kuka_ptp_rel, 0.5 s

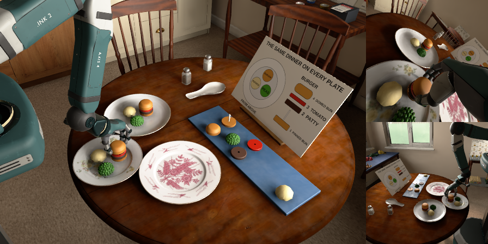R joints -20 67 137 -61 0, 364 125 63, 0 0 -100, 94 34 0, 49, tips 14 14 124, 24 77 125, 7 78 125. Torso joints 778. Base. Camera 115 -616 817, 43 62 -65, 82 -57 0

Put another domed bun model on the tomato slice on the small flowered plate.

PTP_REL {A1 -0.10, A2 0.90, A3 -0.62, A4 -0.29, A5 0.08}
GRIP(57.2)
SET_thumb({thumb_x -1.8, thumb_y -19.9, thumb_z 2.1})
SET_index({index_x 0.9, index_y 12.4, index_z 1.1})
SET_middle({middle_x 0.0, middle_y 12.5, middle_z 2.0})
